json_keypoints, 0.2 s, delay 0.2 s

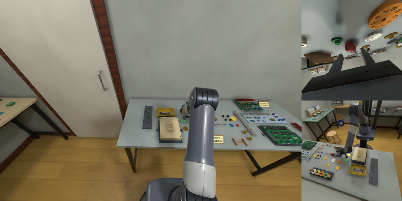R 553 -276 844, 0 -81 -58, 100 0 0, 56. Base. Camera 27 154 1505, 77 1 -64, 2 -100 0
{"arm": {"points": [553.2, -178.3, 913.8, 514.9, -276.1, 844.2, 591.3, -276.0, 844.1]}, "base": [0.0, 0.0, 0.000]}

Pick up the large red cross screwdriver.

{"arm": {"points": [552.3, -194.6, 890.5, 514.2, -292.3, 820.8, 590.6, -292.2, 820.8]}}
